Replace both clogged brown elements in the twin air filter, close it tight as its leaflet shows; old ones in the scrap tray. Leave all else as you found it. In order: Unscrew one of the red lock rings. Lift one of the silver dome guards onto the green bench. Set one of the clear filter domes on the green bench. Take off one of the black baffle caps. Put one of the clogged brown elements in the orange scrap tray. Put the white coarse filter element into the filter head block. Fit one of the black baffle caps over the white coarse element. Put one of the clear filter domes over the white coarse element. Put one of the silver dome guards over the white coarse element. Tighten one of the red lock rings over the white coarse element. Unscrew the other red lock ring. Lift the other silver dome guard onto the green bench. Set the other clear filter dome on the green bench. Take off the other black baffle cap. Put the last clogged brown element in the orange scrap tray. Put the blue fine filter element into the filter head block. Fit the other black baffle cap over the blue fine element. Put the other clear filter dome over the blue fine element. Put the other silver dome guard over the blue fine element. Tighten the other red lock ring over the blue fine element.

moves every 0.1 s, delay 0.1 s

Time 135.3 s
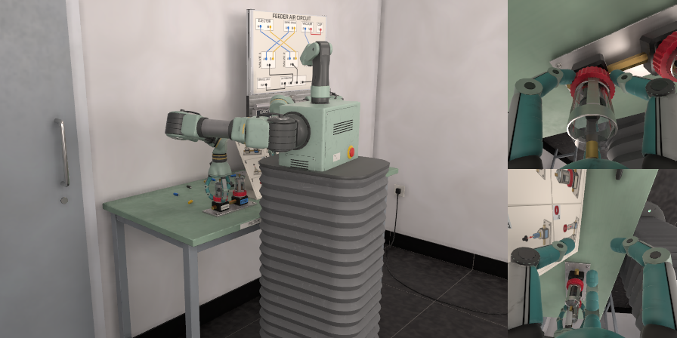C514 R524616774500600500540500408053t500466647i530517647m470517646e588559804 L463644723500600500569500573051t500533646i529484646m471482646e435562662

L501498497500582500500
L500498497500582500500
L500498497500582500500t500475490i468517483m530520484
L500498497500582500500
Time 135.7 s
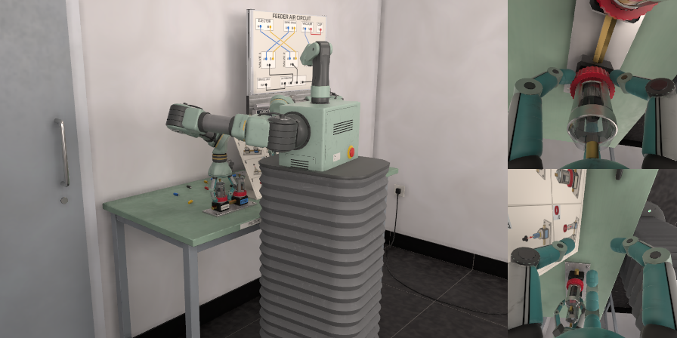C514 R524616774500600500540500408053t500466647i530517647m470517646e588559804 L463644723500600500598500480051t500533646i529484646m471482646e436555664

L500498497500581500500
L500498497500568500500
L500498498500544500500
hold
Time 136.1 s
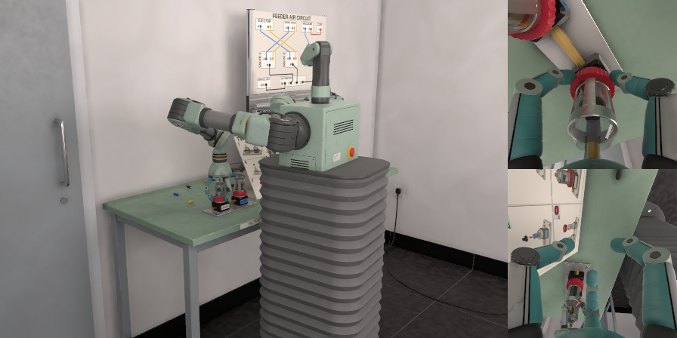C514 R524616774500600500540500408053t500466647i530517647m470517646e588559804 L463644723500600500556500417051t500533646i528484646m470483646e438551666

hold
Li470518484
hold
Lt500481493i476514489m524515489
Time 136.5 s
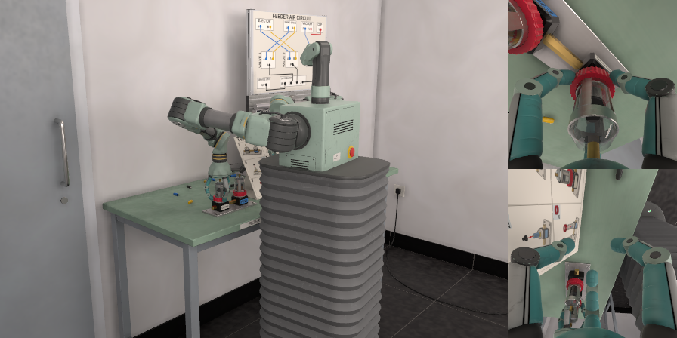C514 R524616774500600500540500408053t500466647i530517647m470517646e588559804 L463644723500600500551500414052t500534646i529483646m470482646e438551666

Lt500493499i491505498m509505498
Lt500501500i500499500m499500500
Lt500502500i501499500m498499500
Lt500503500i502499500m498499500
Lt500503500i502499500m497499500
L500499498m498499500
hold
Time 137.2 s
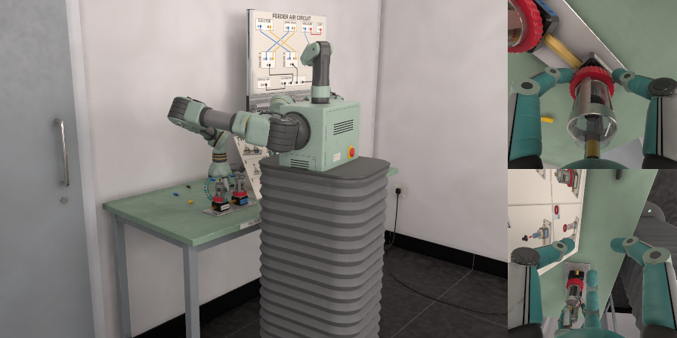C514 R524616774500600500540500408053t500466647i530517647m470517646e588559804 L463644722500600500551500414060t500538646i532481646m466480646e438551666

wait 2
L500499499500496500500
L500499499500476500500i501499500
L500499499500451500500t500501500i502499500
L500498498500432500500
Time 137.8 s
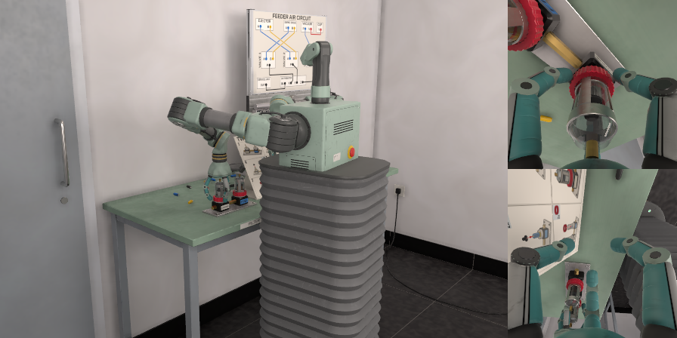C514 R524616774500600500540500408053t500466647i530517647m470517646e588559804 L463644722500600500556500417061t500538646i533481646m466480646e438551666

L501498498500423500500t500502500i502499500m499500500
L501499498500420500500
L501499499500419500500
L500499499500418500500
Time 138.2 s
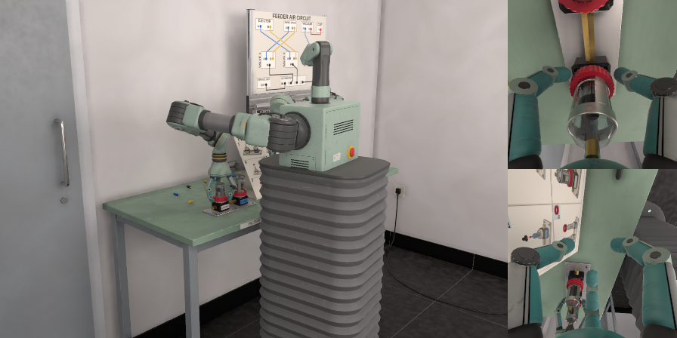C514 R524616774500600500540500408053t500466647i530517647m470517646e588559804 L463644722500600500600500492064t500540646i535480646m465480646e436556664

L500499498500418500500e496520494
L500499498500418500500
L501499498500418500500
L501499499500418501500
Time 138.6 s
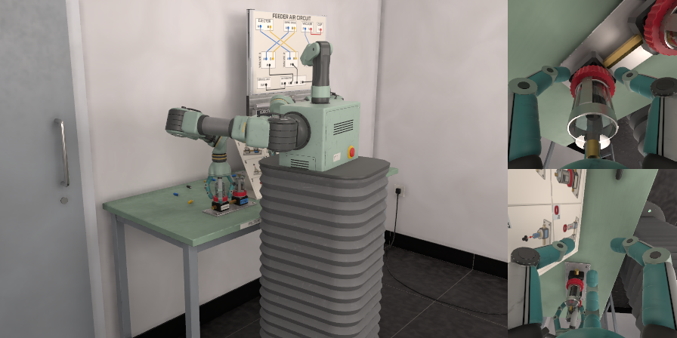C514 R524616774500600500540500408053t500466647i530517647m470517646e588559804 L463644722501600500576500565064t500540646i535480646m465480646e435560662

L500499499500418501500
L500499499500419500500
L500499499500419500500
L501499498500418500500
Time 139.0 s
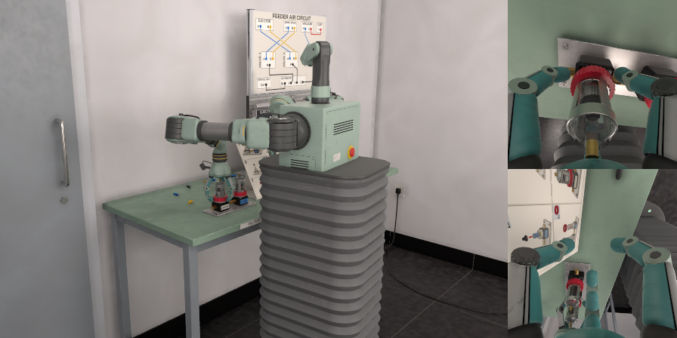C514 R524616774500600500540500408053t500466647i530517647m470517646e588559804 L463644722500600500497500600064t500540646i535480646m465480646e434566661

L501499498500418500500
L500499499500418500500e501527495
L500499499500419500500
L500499499500419500500
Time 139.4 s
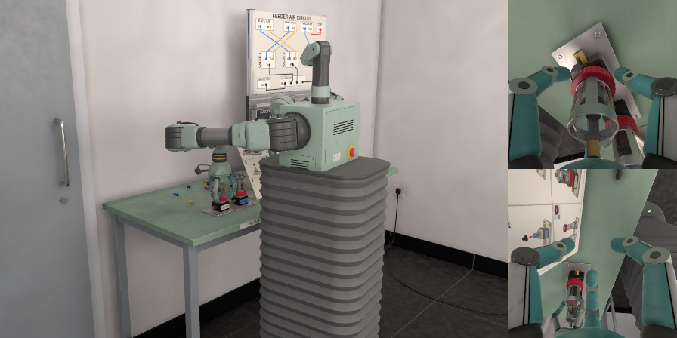C514 R524616774500600500540500408053t500466647i530517647m470517646e588559804 L463644722500600500420500560064t500540646i535480646m465480646e434573659

L500499498500418500500
L501499498500418500500
L501499498500422500500t500497500i497502500m503502500
L500499499500443500500t500491500i496502500m504502500
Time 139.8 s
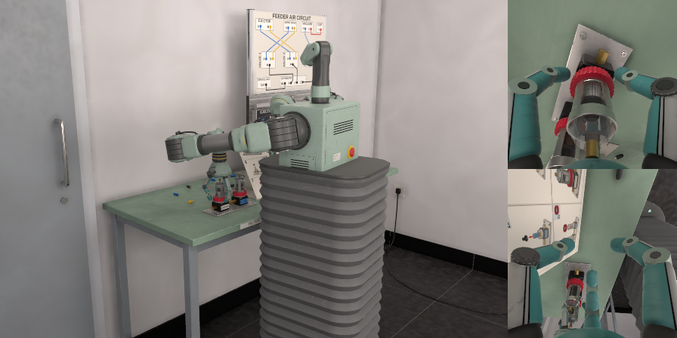C514 R524616774500600500540500408053t500466647i530517647m470517646e588559804 L463644722500600500403500474064t500540646i535480646m465480646e435582658

Lt500496500i496502500m504502500
L500499499t500496500i496502500m504502500
Lt500501500i499500500m500499500
Lt500489497i487507496m512507496
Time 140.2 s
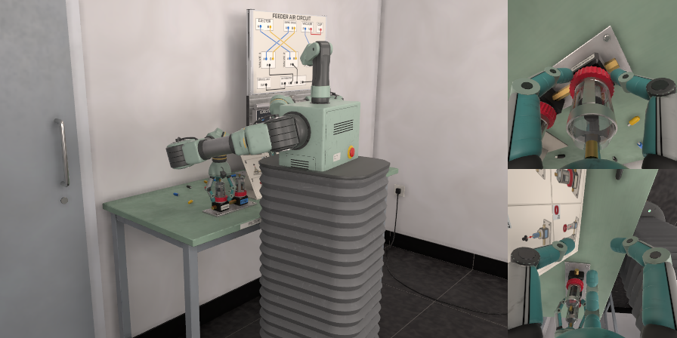C514 R524616774500600500540500408053t500466647i530517647m470517646e588559804 L463644722500600500427500431056t500535646i532482647m469482647e436586657

Lt500478492i473515488m526515488
Lt500470487i465520480m535521480
L501498498500504500500t500472488i466520481m533520482
L501498498500525501500
L501498498500549501500t500474489i468520483m532519483
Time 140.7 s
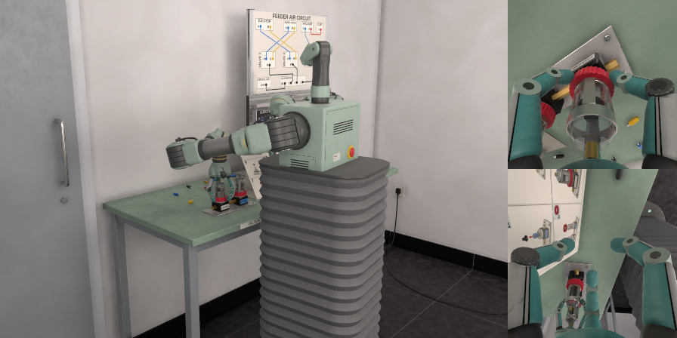C514 R524616774500600500540500408053t500466647i530517647m470517646e588559804 L463644722500600500426500433051t500533646i529482646m471483646e436585657

L501498499500568500500i469520483m532518483
L501498499500577500500
L500498498500580500500i470520484m531517484
L501498498500582500500
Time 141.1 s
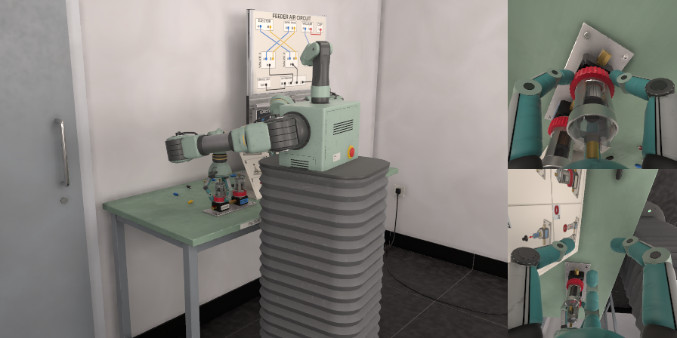C514 R524616774500600500540500408053t500466647i530517647m470517646e588559804 L463644722500600500400500497051t500533646i529482646m470484646e435578658

L501498498500582500500
L501498498500582500500
L501498498500581500500
L501498498500581500500t500475490i471520484
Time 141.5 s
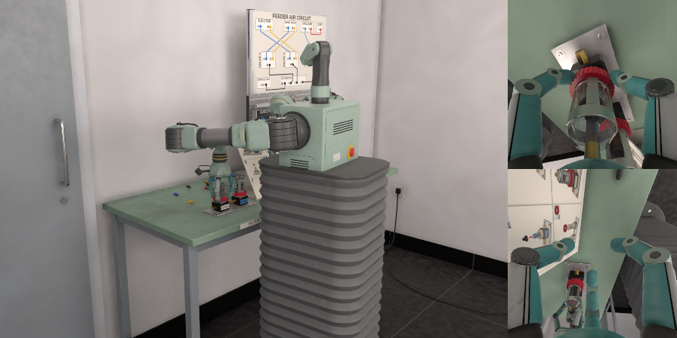C514 R524616774500600500540500408053t500466647i530517647m470517646e588559804 L463644723500600500436500576051t500533646i529483646m470484646e434570660

L501498498500582500500
L500498498500582500500
L500498498500582500500
L500498498500581500500
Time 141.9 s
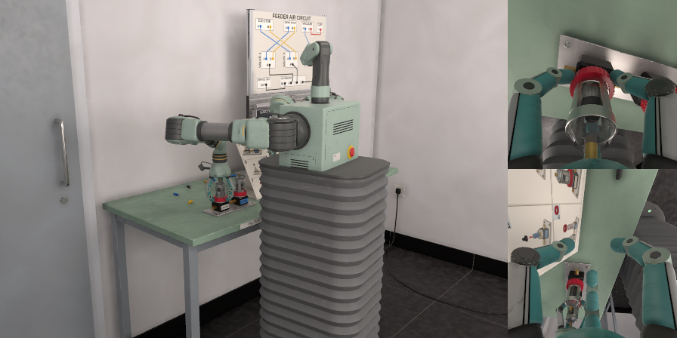C514 R524616774500600500540500408053t500466647i530517647m470517646e588559804 L463644723500600500509500600051t500533646i529483646m471483646e435565661

L500498498500581500500
L500498498500582500500
L500498498500582500500m529517485
L500498498500582500500
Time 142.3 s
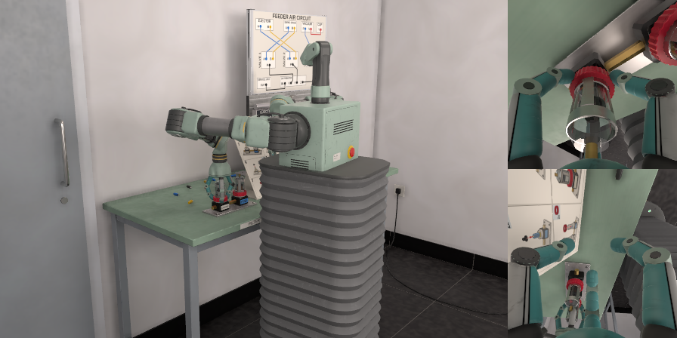C514 R524616774500600500540500408053t500466647i530517647m470517646e588559804 L463645723500600500583500556051t500533646i530483646m471483646e435559663

L500498498500582500500
L500498498500582500500
L500498498500582500500
L500498498500578500500
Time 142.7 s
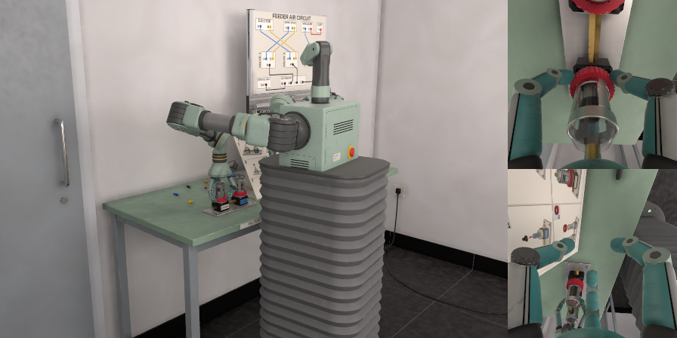C514 R524616774500600500540500408053t500466647i530517647m470517646e588559804 L463645723500600500591499459051t500533646i528481646m469486646e437553665

L500498498500558500500i474524485m533511486
L499498498i478528485m535506486
Lt500476490i480532485m535501486
Lt500478491i483534486m533495489
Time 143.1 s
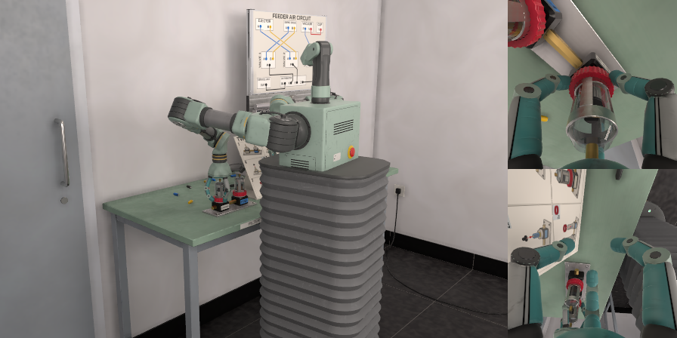C514 R524616774500600500540500408053t500466647i530517647m470517646e588559804 L463645722501600499554499416050t500532646i524475645m468495645e438551666

Lt500479492i485535487m532492490
Lt500480492i487536487m531490491
Lt500490497i489518495m516498496
Lt500501500i497498500m500501500
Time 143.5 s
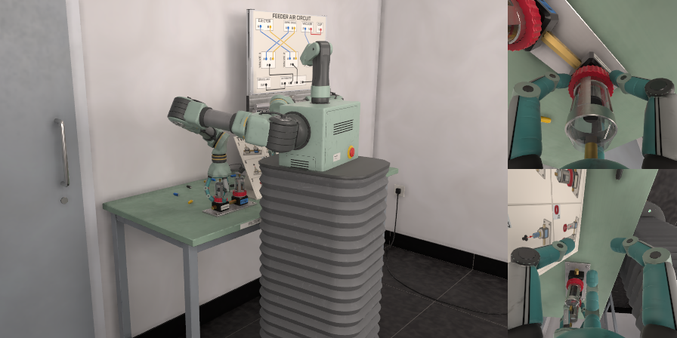C514 R524616774500600500540500408053t500466647i530517647m470517646e588559804 L463645722501600499553499415051t500532646i528478646m469494645e438551666

Lt500502500i498497500m499500500
Lt500502500i500497500m499499500
Lt500503500i502497500m499497500
Lt500505500i505499500m496493500
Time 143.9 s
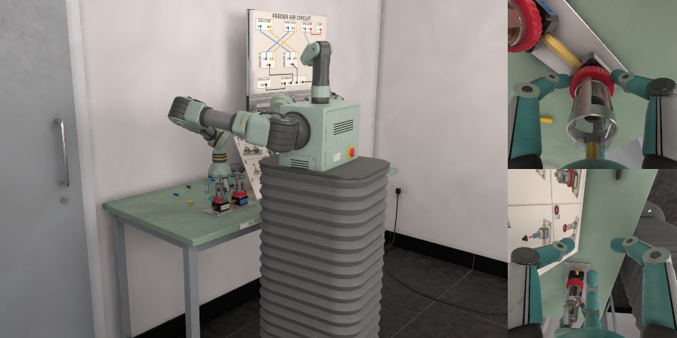C514 R524616774500600500540500408053t500466647i530517647m470517646e588559804 L463644722500600499552499414056t500535646i527474646m465495645e438551666

Lt500506500i506503500m495492500
Lt500503500i506505500m499488501
Lm502491501
Lt500500501i503503501m503494501
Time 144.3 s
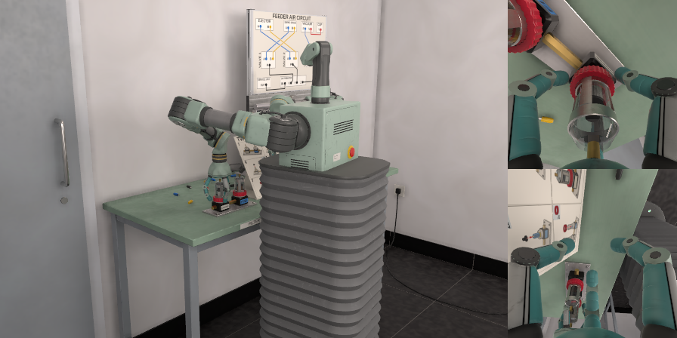C514 R524616774500600500540500408053t500466647i530517647m470517646e588559804 L463644722500600499551499414065t500541646i533477646m462484646e438550667

L501495498t500506501i507499501m496494501
L501488498i506498500
L500476498t500505500m496497500
L500463498
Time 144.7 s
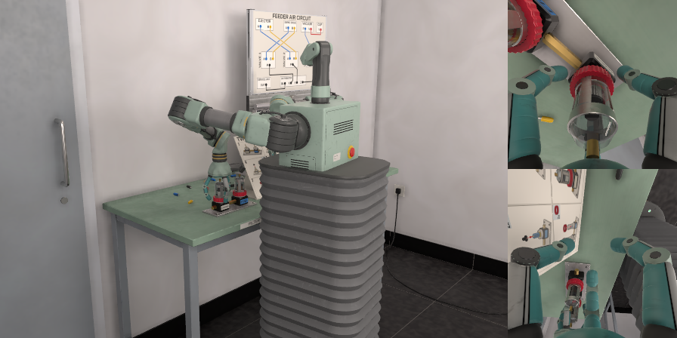C514 R524616774500600500540500408053t500466647i530517647m470517646e588559804 L463643722500600499551499414074t500545647i539477647m461478647e438550666

L500452498
L501445499
L505445503500501500500
L512450510500502500500
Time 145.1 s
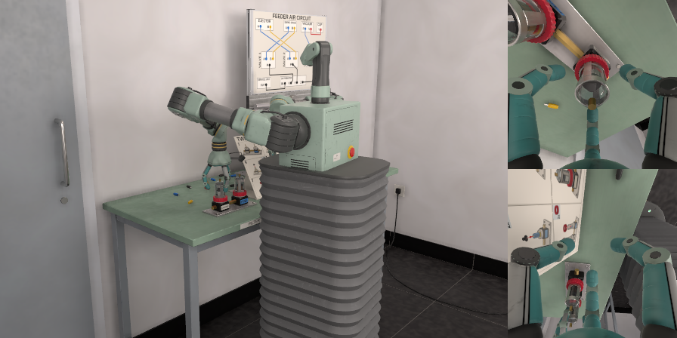C514 R524616774500600500540500408053t500466647i530517647m470517646e588559804 L463630722500600500551500414078t500547647i540476646m459477647e439541663

L522462521500504500500
L534478533500505500500
L540492541500507500500
L543500544500507500500
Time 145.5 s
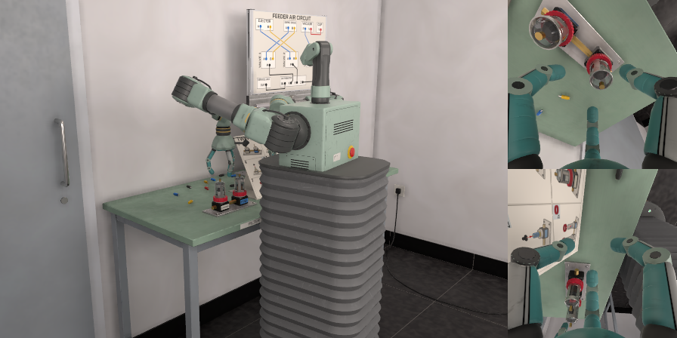C514 R524616774500600500540500408053t500466647i530517647m470517646e588559804 L468617728500600500548500412078t500547647i540476646m459477647e443533667

L537506537500506500500
L526510525501504500500
L515511512
hold
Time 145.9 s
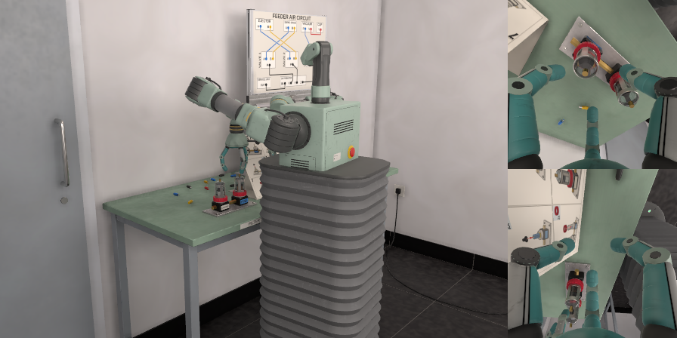C514 R525616775500600500540500408053t500466647i530517647m470517646e588559804 L481619741500600499542499409078t500547647i540476646m459477647e453536682

L502503500
hold
hold
hold
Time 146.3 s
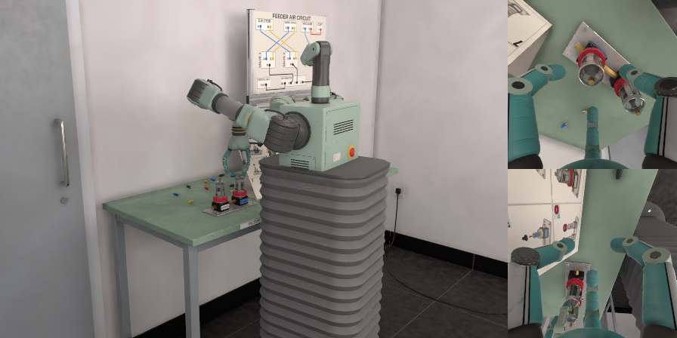C514 R524616774500600500540500408053t500466647i530517647m470517646e588559804 L482621742500600500541500409078t500547647i540476646m459477647e453537683

hold
hold
L500506498
L500515498t500496500i497502500m504502500
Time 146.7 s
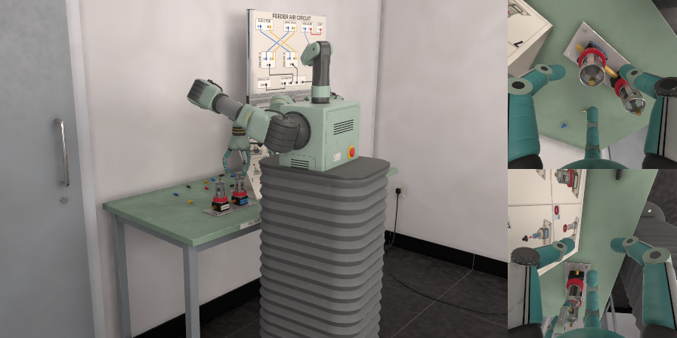C514 R524616774500600500540500408053t500466647i530517647m470517646e588559804 L482621742500600500541500409078t500547647i540476646m459477647e453537683

L501528498t500493499i492505499m508504499
L501538499t500497500i498502500m503501500
L501544499t500493499i491505499m509505499
L500545499t500501500i502499500m498499500
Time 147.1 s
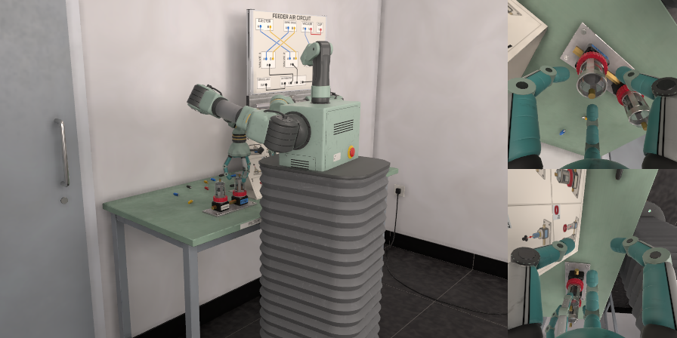C514 R524616774500600500540500408053t500466647i530517647m470517646e588559804 L482632742500600500542500409065t500541646i535480646m465480646e452544685

L500539498
L500531498t500497501i498501501m503502501
L500519498t500489501i493504501
L501510498t500497500i496502500m504502500
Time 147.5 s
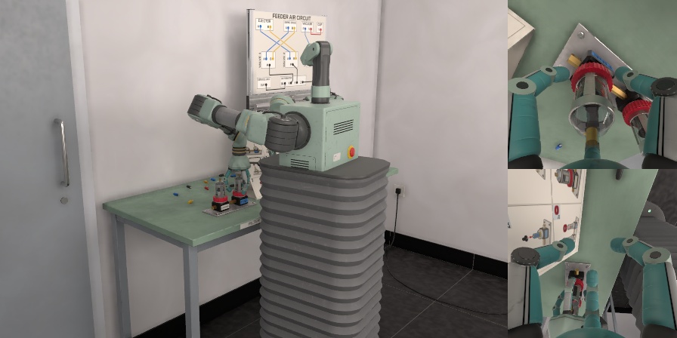C514 R524616774500600500540500408053t500466647i530517647m470517646e588559804 L482643742500600500541500409059t500537647i533481647m468481647e452552687

Lt500487496i484510495m516509495
Lt500478491i472517487m528516487
Lt500471488i465521481m535520481
L500499498500496500500m534520481
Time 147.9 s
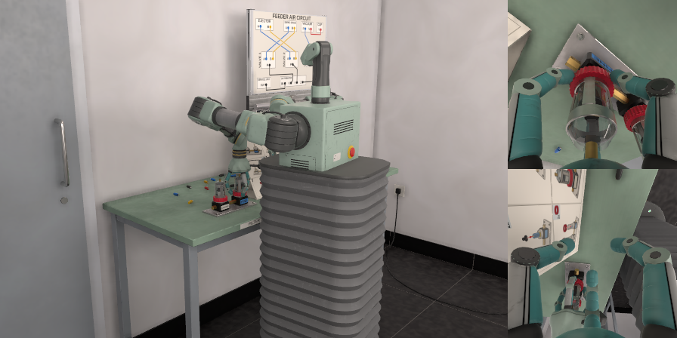C514 R524616774500600500540500408053t500466647i530517647m470517646e588559804 L482644742500600500542500409051t500533646i529483646m471483646e452553687

L500498498500476500500
L500498498500452500500t500474489i468519482m533520482
L500498498500432500500i468518483m532520483
L500498498500423500500
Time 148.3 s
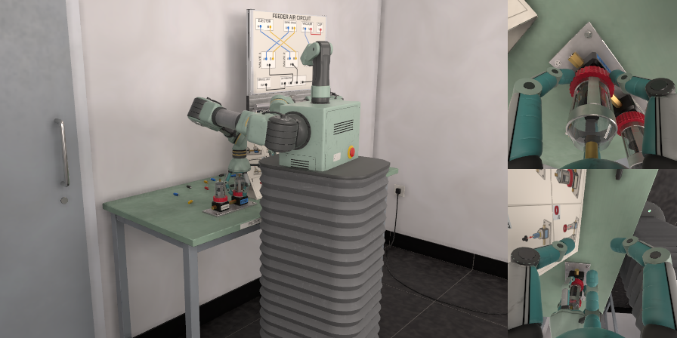C514 R524616774500600500540500408053t500466647i530517647m470517646e588559804 L482644742500600500566500425051t500533646i529484646m471483646e452553687

L500498498500420500500t500475490i468517484m530520484e495514496
L500498498500419500500
L500498498500419500500
L500498498500419500500
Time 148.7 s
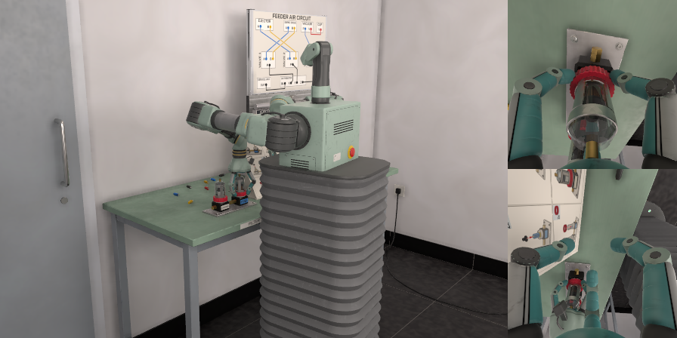C514 R524616774500600500540500408053t500466647i530517647m470517646e588559804 L482644742500600500599500513051t500533646i530484646m471483646e450558686

L500498498500419500500t500476490i469516484m529519484
L500498498500419500500
L500498498500419500500
L500498498500419500500
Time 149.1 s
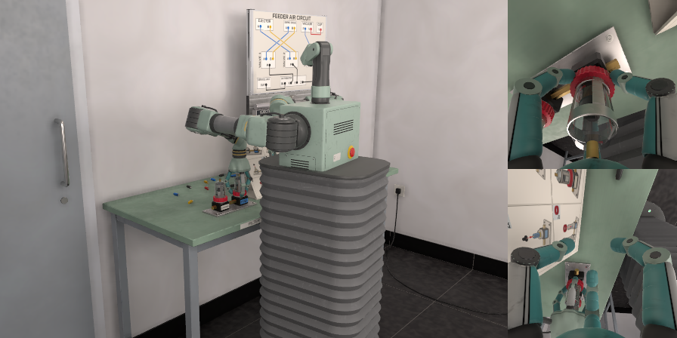C514 R524616774500600500540500408053t500466647i530517647m470517646e588559804 L482644742500600500552500585051t500534646i529484646m471483646e449562684

L500498498500419500500t500474490i468516484m530520484
L500498498500419500500
L501498498500419500500e499521498
L501498498500419500500
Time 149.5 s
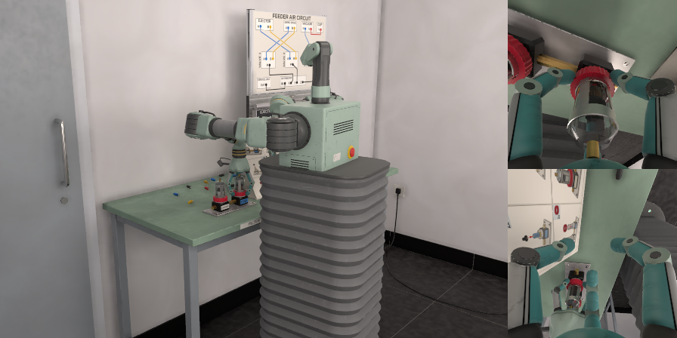C514 R524616774500600500540500408053t500466647i530517647m470517646e588559804 L482644742500600500477500597051t500534646i529484646m470484646e448565684

L501498498500419500500
L501498498500419500500t500475490i470517484
L501498498500419500500
L501498498500420500500
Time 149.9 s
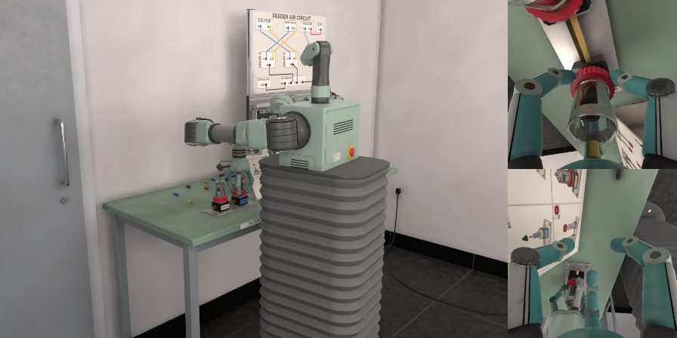C514 R524616774500600500540500408053t500466647i530517647m470517646e588559804 L482644742500600500406500533051t500534646i528484646m470484646e447573682

L500498498500420500500
L500498499500423500500
L500498499500444500500
L500499499500467500500
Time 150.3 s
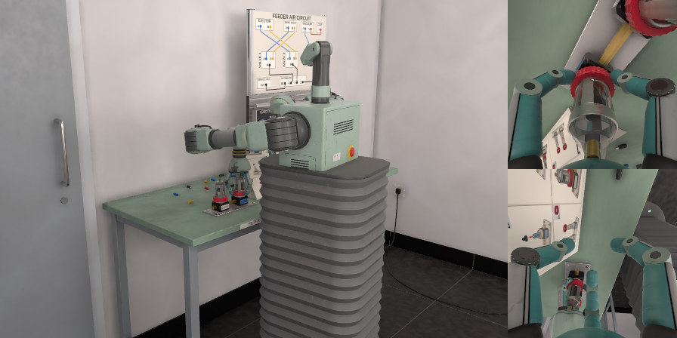C514 R524616774500600500540500408053t500466647i530517647m470517646e588559804 L482644742500600500408500460051t500534646i529484646m470484646e448578681

hold
hold
hold
hold
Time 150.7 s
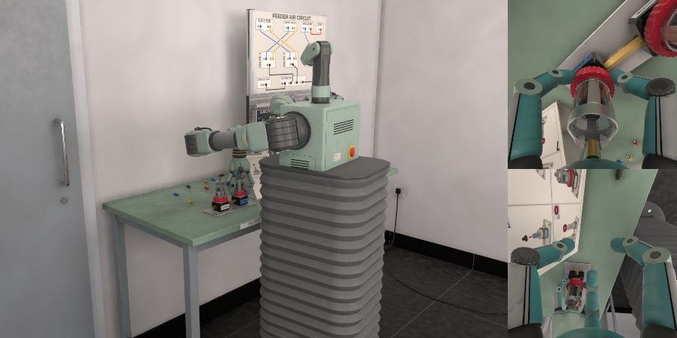C514 R524616774500600500540500408053t500466647i530517647m470517646e588559804 L482644742500600500418500443053t500535646i530483646m470483646e448581681

Lt500487496i484509494m516511494
Lt500499500i499500500m501500500
Lt500501500i501499500m499499500
L500499498t500502500i502499500m498499500
Lt500503500i502499500m497499500
Lt500503500i502499500
Lt500502500m498499500
Li502499500m498499500
L501498498500514500500t500501500i502499500
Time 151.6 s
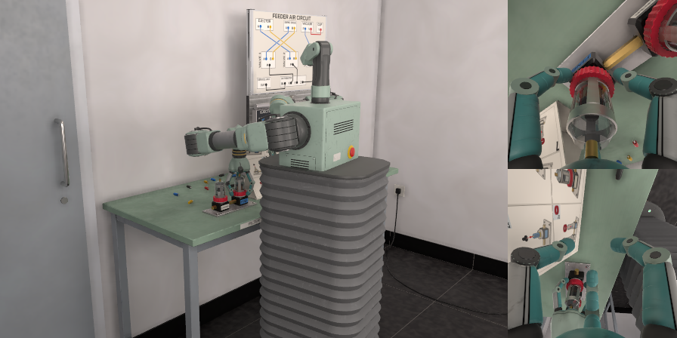C514 R524616774500600500540500408053t500466647i530517647m470517646e588559804 L482644742500600500418500443061t500539646i533481646m466481646e448581681

L501498499500537500500m499499500
L500498499500560500500t500501500
L500498499500573500500
L500499499500578500500
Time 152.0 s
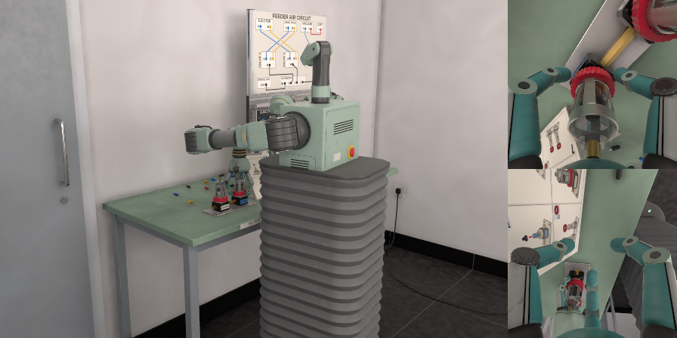C514 R524616774500600500540500408053t500466647i530517647m470517646e588559804 L482644742500600500402500481063t500539646i534480646m465480646e448576681

L500499499500580500500t500501500e500482503
L500499498500580500500
L500498498501581500500
L501498498501581500500
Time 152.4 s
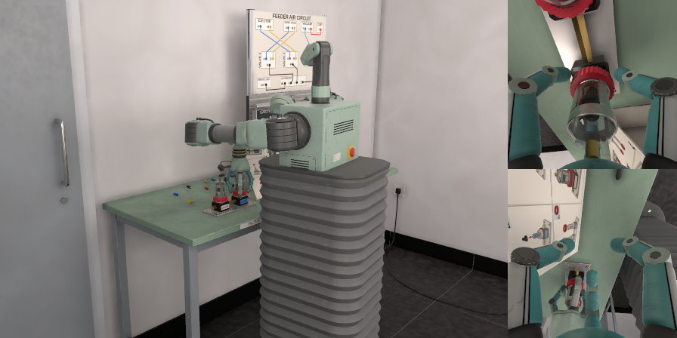C514 R524616774500600500540500408053t500466647i530517647m470517646e588559804 L482644742500600500416500554064t500540646i534480646m465480646e448571682

L501498499500581500500
L501499499500580500500
L500498499500580500500
L500499498500580500500
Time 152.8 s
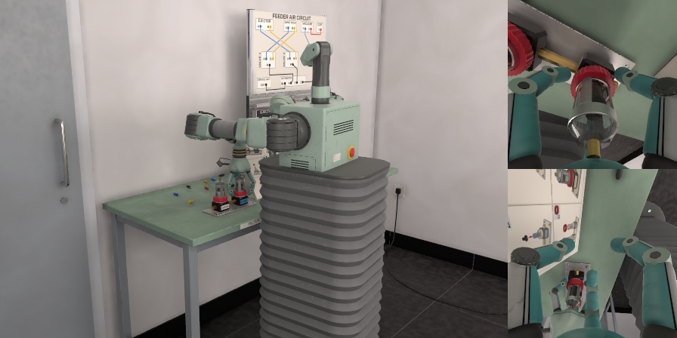C514 R524616774500600500540500408053t500466647i530517647m470517646e588559804 L482644742500600500489500599064t500540646i534480646m465480646e448565684

L500498498500581500500
L500499498500581500500
L500498499500581500500
L500499499500581500500
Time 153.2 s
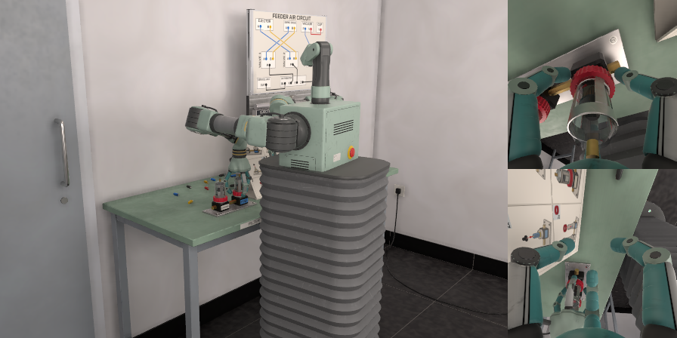C514 R524616774500600500540500408053t500466647i530517647m470517646e588559804 L482644742500600500577500563064t500540646i534480646m465480646e450559685

L500498499500581500500
L501499498500581500500
L500499498500581500500
L501499498500580500500
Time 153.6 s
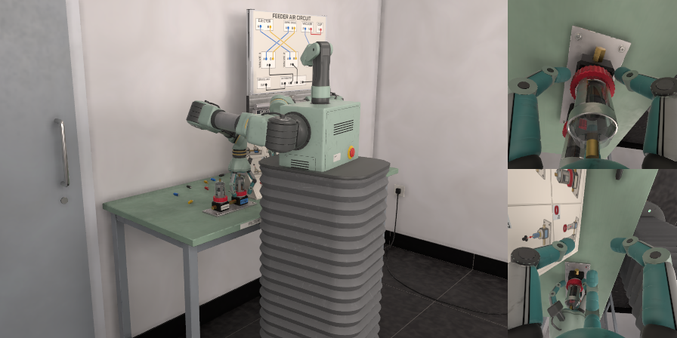C514 R524616774500600500540500408053t500466647i530517647m470517646e588559804 L482644742500600500598500480064t500540646i534480646m465480646e451555686

L500499498500580500500
L500498499500567500500t500493500i496502500m504502500
L500498499500544500500t500491500
Lt500496500m504502500
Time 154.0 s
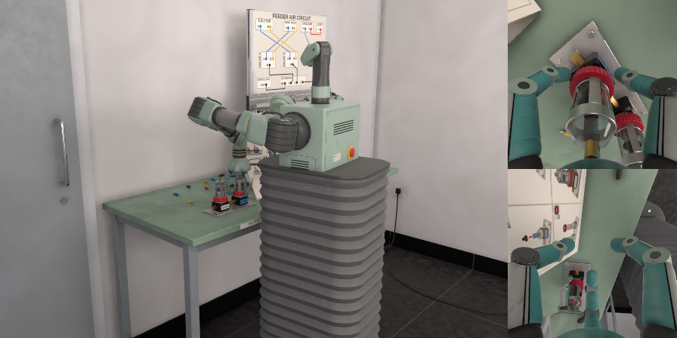C514 R524616774500600500540500408053t500466647i530517647m470517646e588559804 L482644742500600500552500414059t500537646i533481646m467481646e452552687

Lt500501500i501500500m504502500
Lt500499500i500501500m501500500
Lt500488497i486508496m513507496
Lt500477492i473516489m527515488
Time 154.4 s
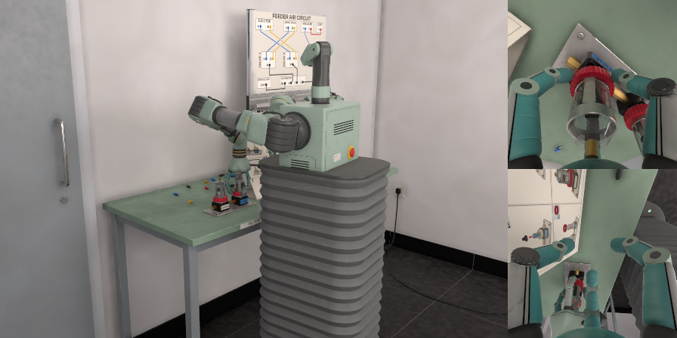C514 R524616774500600500540500408053t500466647i530517647m470517646e588559804 L482644742500600500541500409056t500535646i532482646m469483647e452552687

Lt500470487i465520481m535520480
L500499498500487500500t500472488i466519482m534519481
L500498498500463500500t500474489i468518483m532518483
L500498499500441500500t500475490i469517484m531517484e497511499
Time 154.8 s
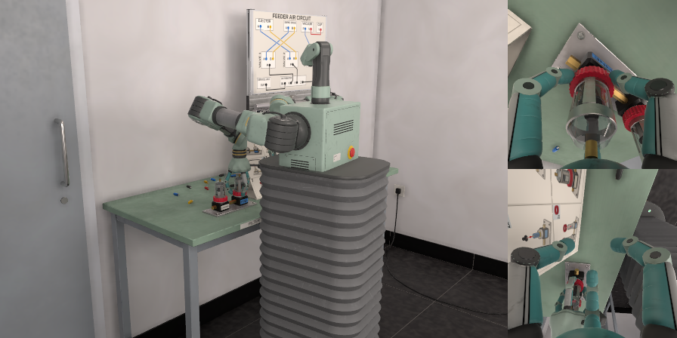C514 R524616774500600500540500408053t500466647i530517647m470517646e588559804 L482644742500600500552500415051t500533646i530483646m471483646e452552687

L500498499500427500500t500476490i469517485m530517484
L500498499500422500500m529517485
L500498499500420500500i470516485
L500498498500419500500
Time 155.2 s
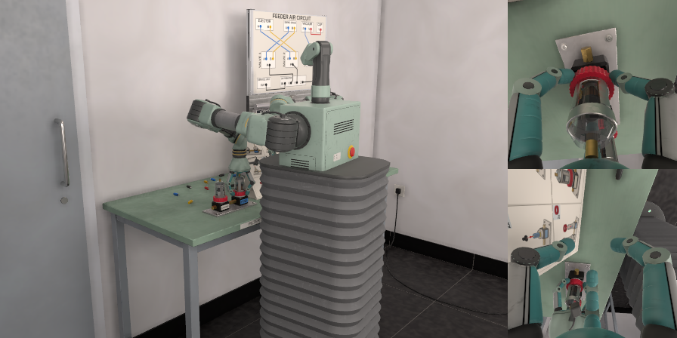C514 R524616774500600500540500408053t500466647i530517647m470517646e588559804 L482644742500600500598500480051t500533646i530483646m471484646e451556686

L500498498501419500500
L500498498501419500500
L500498498500419500500
L500498498500419500500
